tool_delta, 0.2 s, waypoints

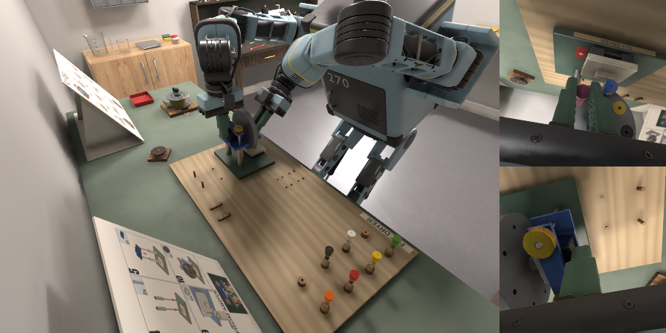R -85 387 615, 0 100 0, -83 -1 -56, 0. L 4 431 714, -58 71 -40, 56 0 -83, 14. Base. Camera 522, -2 64 77, 100 3 0

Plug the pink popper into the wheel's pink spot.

R499497500500499501500 L495499505500500500486 B499500500
